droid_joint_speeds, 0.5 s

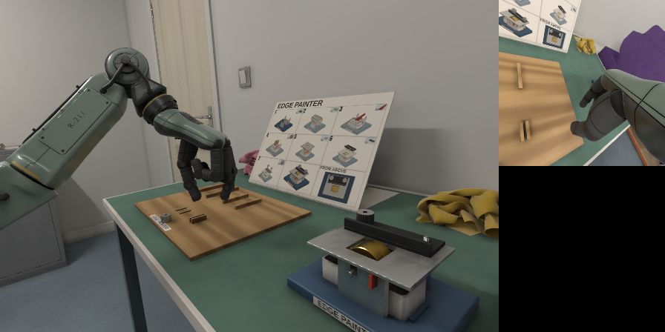R joints 5 21 112 -31 -105 33, 613 -138 99, -3 -4 -100, 58 -81 1, 21, tips 19 28 148, 20 85 150, 8 52 90, -13 48 80. Torso joints 576. Camera 310 -566 251, 68 70 -20, 71 -70 -7

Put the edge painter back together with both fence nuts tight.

[-0.34, -0.26, 0.23, 0.17, 0.13, -0.11, 0.81, 0.000, 0.000, 0.000, 0.000, 0.000, 0.000, 0.000, 0.000, 0.000, 0.000, 0.000, 0.000, 0.000]
